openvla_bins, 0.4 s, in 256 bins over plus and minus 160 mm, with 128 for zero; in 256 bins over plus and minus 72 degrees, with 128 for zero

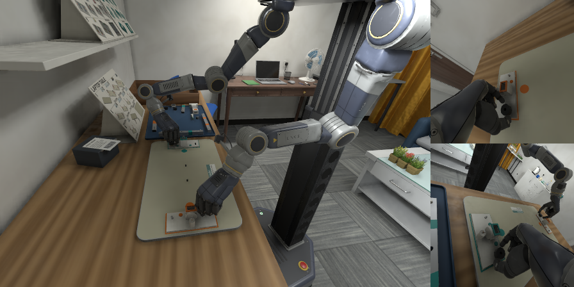R -200 -9 903, -5 86 51, 81 33 -48, 17, tips 15 25 124, 15 69 125, 6 43 74, -10 40 66, -21 40 59. L -17 192 576, -6 85 52, 80 -27 54, 18, tips 15 -24 124, 16 -70 126, 6 -44 74, -10 -40 66, -21 -39 60. Base. Camera 1298, 5 -86 -51

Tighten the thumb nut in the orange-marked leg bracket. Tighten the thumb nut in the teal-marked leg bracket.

128 129 129 129 119 123 0 128 132 128 128 124 127 128 128 128 128 128 128 128 127 129 128 128 128 128 118 122 0 128 124 127 128 134 127 128 128 128 128 128 127 128 128 128 128 128 128
